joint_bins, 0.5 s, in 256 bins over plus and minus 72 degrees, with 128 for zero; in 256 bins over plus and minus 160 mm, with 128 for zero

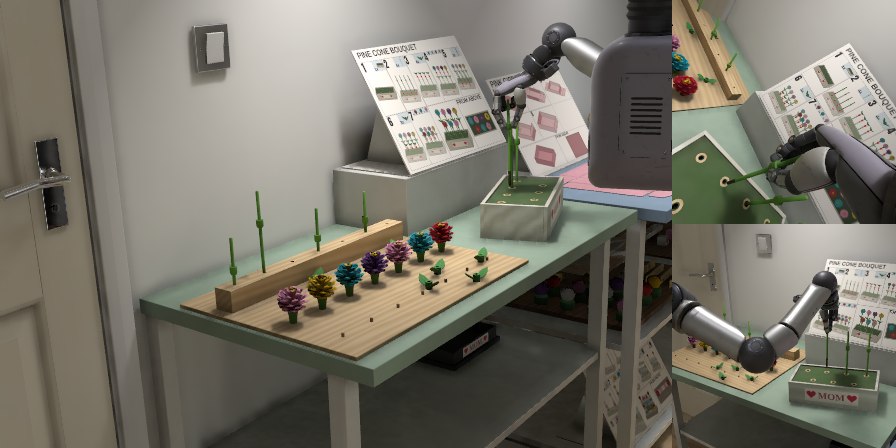R joints 146 119 65 98 -99 -82 -20, 352 -521 991, 2 0 -100, 100 2 2, 6, tips 12 29 105, 20 48 106, 5 48 106, -8 35 50. Torso joints 768. Base. Camera -15 1337 1311, 37 -89 -27, -93 -38 -5

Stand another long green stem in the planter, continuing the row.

128 128 127 128 128 129 128 0 128 128 128 128 128 128 128 128 128 128 128 128 128 128 128 128
